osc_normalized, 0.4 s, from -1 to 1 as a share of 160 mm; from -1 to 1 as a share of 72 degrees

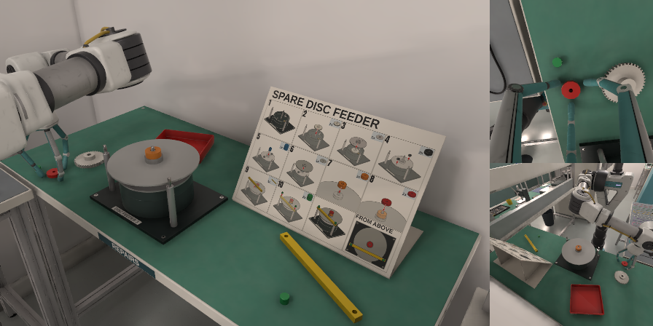R 374 248 12, 0 0 -100, 78 -62 0, 56, tips 0 -33 199, 30 18 200, -30 17 199. Base. Camera -64 -774 627, 67 54 -51, 62 -78 0

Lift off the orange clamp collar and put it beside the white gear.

[0.061, -0.173, 0.347, 0.000, 0.000, -0.146, 0.38, 0.000, 0.010, 0.001, -0.009, -0.011, -0.001, 0.018, -0.006, -0.002, 0.000, 0.000, 0.000]
